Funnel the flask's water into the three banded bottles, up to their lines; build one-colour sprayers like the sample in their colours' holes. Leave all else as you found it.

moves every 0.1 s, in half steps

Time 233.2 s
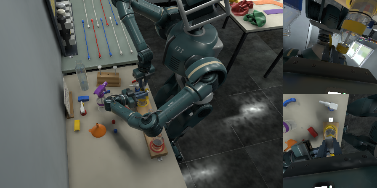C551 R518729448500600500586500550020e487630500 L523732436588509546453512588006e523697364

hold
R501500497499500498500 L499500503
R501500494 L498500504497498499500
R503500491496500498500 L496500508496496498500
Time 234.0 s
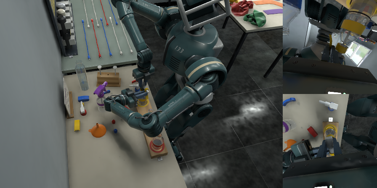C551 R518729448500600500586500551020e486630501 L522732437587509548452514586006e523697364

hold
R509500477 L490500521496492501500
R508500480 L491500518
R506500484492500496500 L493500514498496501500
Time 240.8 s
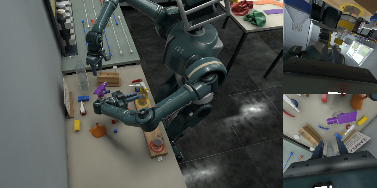C551 R452715457498600494451494413042e483634525 L510731430588510546453511588014e519695370

R412500516497604495500e483534492
R411500514497602495500e486532486
R411500514495602496500
R412498513495602496500e487530473
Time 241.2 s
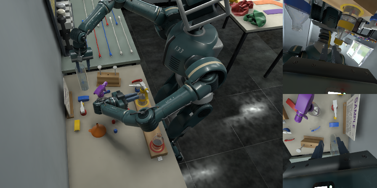C551 R433715460498600493404496471042e480641521 L510731431588509546453511588014e519696370

R418498514496596493500e484538470
R433500511497580495500
R452500508498556497500
R473500503499530498500
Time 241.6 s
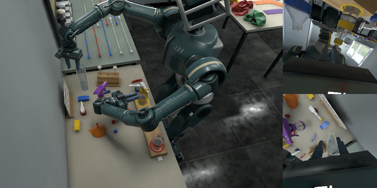C551 R420715462498600492403500523042e478647515 L510731430588510546453511588014e519695370

R489498502498512501500
hold
hold
hold
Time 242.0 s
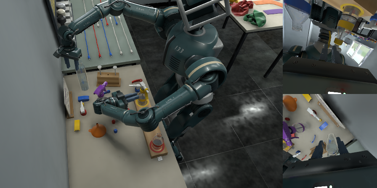C551 R420715462497600492403500526042e478648515 L510731430588509546453511588014e519695370

hold
B500503500
B500509500
R501500497 B500516499
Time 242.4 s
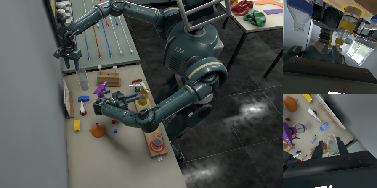C551 R420715460497600492403500525042e478648513 L510731428588509546453511588014e520696368

B500523499
B500529499
B500532499
B500531499
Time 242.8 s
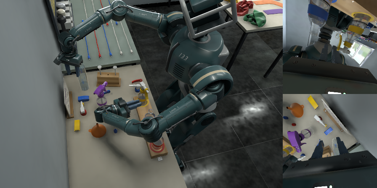C551 R424715448497600492403500526042e481648502 L514731416588509546454511588014e522695358

B500527499
B500522499
B500515500
B500507500
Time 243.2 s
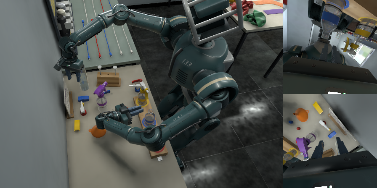C551 R426715440497600492403499526042e484648493 L516731408588509546454511588014e525695348

hold
hold
hold
hold
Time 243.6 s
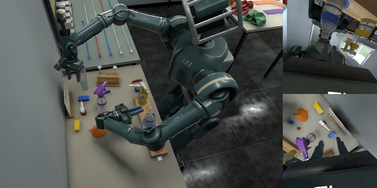C551 R426715440497600492403500526042e484648493 L516731409589509545454511588014e525695348

hold
hold
hold
hold
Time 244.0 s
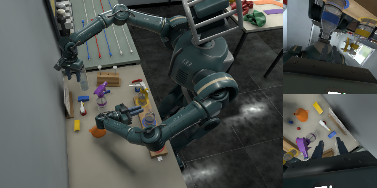C551 R426715440497600492403500526042e484648493 L516731409589509545454511588014e525695348

hold
hold
hold
hold
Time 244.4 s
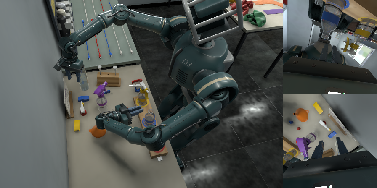C551 R426715440497600492403500526042e484648493 L516731409589509545454511588014e525695348

hold
hold
hold
hold
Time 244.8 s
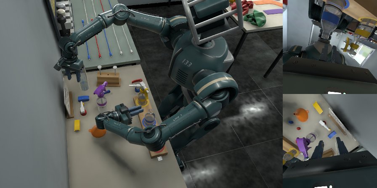C551 R426715440497600492403500526042e484648493 L516731409589509545454511588014e525695348

R502518499500500500496
R502542499
R503576501
R503600498
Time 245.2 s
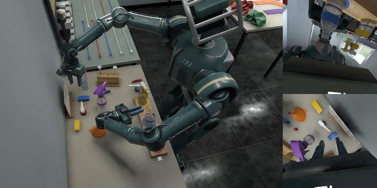C551 R426727440497600492403500526038e483652493 L516731409589509545454511588014e525695348

R503616498
R501618494
R499612496500498500500
R499602496
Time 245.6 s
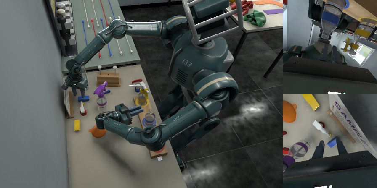C551 R427748439498600492403500525038e481666489 L516731409589510545454511588014e525695348

R499576498
R499548498
R499520498
hold
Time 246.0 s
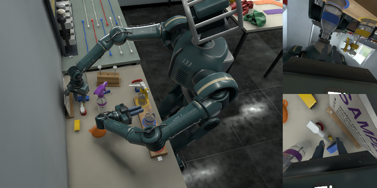C551 R427760439498600491403500525038e482674485 L516731409589510545454511588014e525695348

R500500500
hold
hold
hold
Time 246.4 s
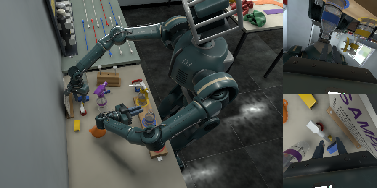C551 R427760439498600491403500525038e482674486 L516731409589509545454511588014e525695348

hold
hold
R498498501
hold
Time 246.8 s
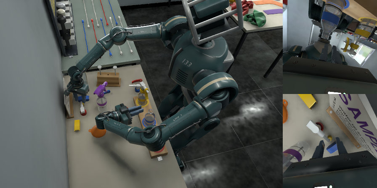C551 R426760439498600491403500525038e482674486 L516731409589509545454511588014e525695348

hold
hold
hold
hold
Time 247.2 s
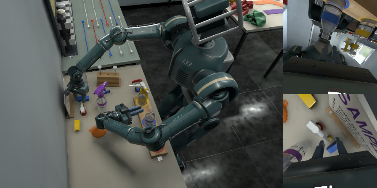C551 R426760439498600491403500525038e482674486 L516731409589509545454511588014e525695348

hold
R500504500
R503518501
R504534499
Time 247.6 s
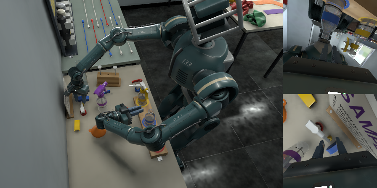C551 R427763439498600491403500525038e482675485 L516731409589509545454511588014e525695348

R504544499
R503548501
R500540500
R500528500
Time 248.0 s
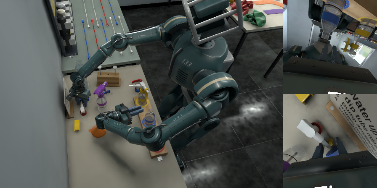C551 R427771439498600491403500525038e483682482 L516731409589509545454511588014e525695348

R500514500
R500504500
hold
hold
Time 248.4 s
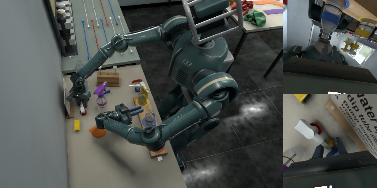C551 R427773439498600491403500525038e484684482 L516731409589509545454511588014e525695348

hold
R500500500501500502462
hold
hold
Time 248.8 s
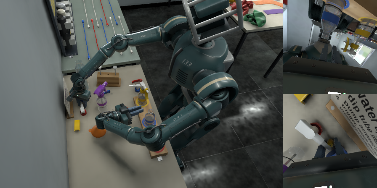C551 R427773439497600492403499525023e483683482 L516731409589509545454511588014e525695348

hold
hold
hold
hold
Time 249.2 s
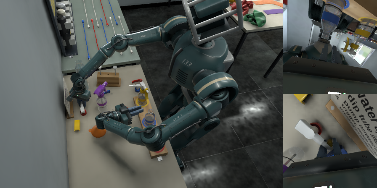C551 R427773439497600492403499525018e483683482 L516731409589509545454511588014e525695348

hold
hold
hold
R500496500 L501498502501500502526
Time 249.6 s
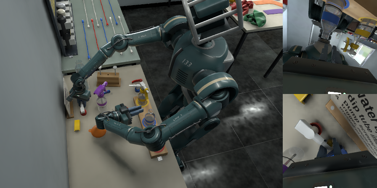C551 R427773439497600492403499525018e483683482 L516731409589509545454511588014e525695348

R500482500 L501494509504500509500
R498468501 L502486521507502522500
R498460501 L504474538515506540500
R502462499 L507464553522512558500
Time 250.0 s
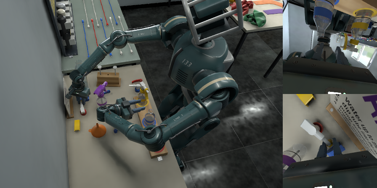C551 R427766439497600492403499525018e482679484 L517727415586525544456494590040e525692346

R500474500 L505458562524518565500
R500492500499500498500 L503460565525524570500e481446508
L499464563523528571500
L497468560519534569500
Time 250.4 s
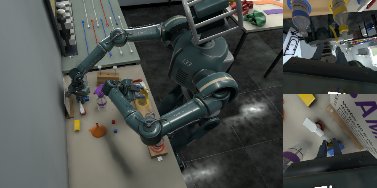C551 R427764439498600491403500525018e482676485 L517719428571560536486462591040e521681347

L497476557516538567500
L497484553514542565500
L498492547511546563500
L497498543505550562500e481452547
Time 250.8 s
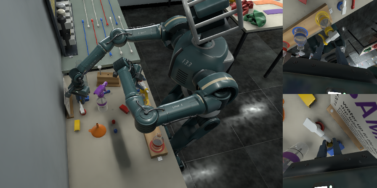C551 R427764439498600491403500525018e482676485 L516716439545586523535459584040e516672355

L500504536498552559500e485446549
Re501494497 L503510527494554557500
L508512519491554552500
R499496498 L509512513489552545500
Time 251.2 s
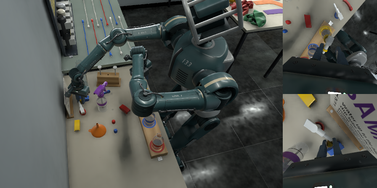C551 R427764439498600491403500525018e482676484 L517718445512599506577486562040e514660366

L506510508491538533500
L502506503492524520500
R500500500 L501502502
hold
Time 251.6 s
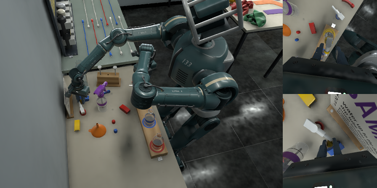C551 R427764439498600491403500525018e482676484 L517719445500600500587500549040e513656372

L500500500500500500500
hold
hold
hold
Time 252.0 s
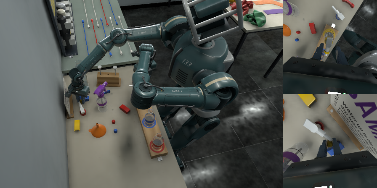C551 R427764439498600491403500525018e482676485 L517719445500600500587500549040e513656372

hold
hold
hold
hold
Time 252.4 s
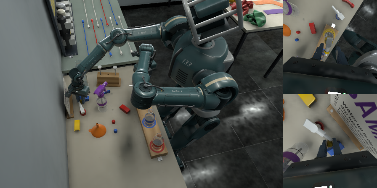C551 R427764439498600491403500525018e482676485 L517719445500600500587500549040e513656372

L496514501
L492528503
L494536502
L497534502
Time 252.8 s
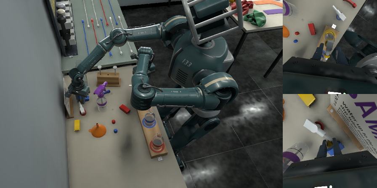C551 R427764439498600491403500525018e482676485 L516725446500600500587500549040e513659372

L498528501
L500518500
hold
L500502500
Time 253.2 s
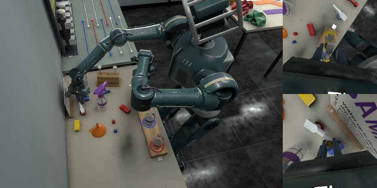C551 R427764439498600491403500525018e482676485 L516728446500600500587500549040e512661372

hold
hold
hold
hold
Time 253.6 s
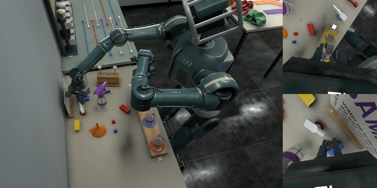C551 R427764439498600491403500525018e482676485 L516728446500600500587500549040e512661372

L500500500500502500460
hold
L500500500500500500500
hold
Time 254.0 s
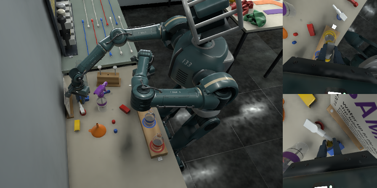C551 R427764439498600491403500525018e482676485 L516728446500600500587500549021e512661372

hold
hold
hold
hold
